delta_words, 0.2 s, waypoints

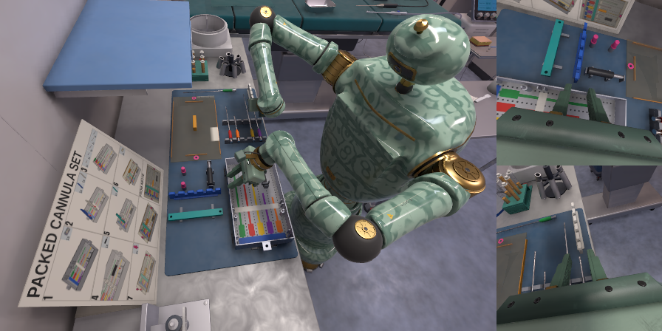R 96 645 756, -12 67 73, 99 0 16, 30. L 3 648 393, -60 79 -7, -13 -1 99, 30. Base. Camera 727, 7 82 57, 100 -9 0

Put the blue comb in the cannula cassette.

R up 1 tipaway 0 L left 54 down 8 near 13 tipleft 1 B500499500
